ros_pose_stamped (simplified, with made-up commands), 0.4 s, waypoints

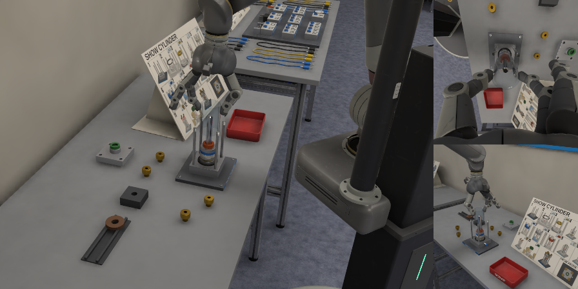R 389 276 214, 2 2 -100, 72 70 3, 49, tips 0 -37 176, 30 95 176, 0 35 178, -30 108 170. Base. Camera -653 909 824, 72 -46 -51, -51 -86 6
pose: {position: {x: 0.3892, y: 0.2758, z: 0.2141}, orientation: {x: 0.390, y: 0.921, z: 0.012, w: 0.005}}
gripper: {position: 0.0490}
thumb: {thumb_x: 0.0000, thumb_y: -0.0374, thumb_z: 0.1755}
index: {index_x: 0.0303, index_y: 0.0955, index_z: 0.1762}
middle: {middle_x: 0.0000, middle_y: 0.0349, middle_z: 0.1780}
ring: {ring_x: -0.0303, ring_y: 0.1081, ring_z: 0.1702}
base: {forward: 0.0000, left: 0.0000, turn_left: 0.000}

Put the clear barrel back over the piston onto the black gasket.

pose: {position: {x: 0.3898, y: 0.2763, z: 0.1613}, orientation: {x: 0.389, y: 0.921, z: 0.014, w: 0.006}}
gripper: {position: 0.0340}
thumb: {thumb_x: 0.0000, thumb_y: -0.0233, thumb_z: 0.1723}
index: {index_x: 0.0303, index_y: 0.0959, index_z: 0.1761}
middle: {middle_x: 0.0000, middle_y: 0.0112, middle_z: 0.1715}
ring: {ring_x: -0.0303, ring_y: 0.1086, ring_z: 0.1698}
base: {forward: 0.0001, left: 0.0000, turn_left: 0.000}
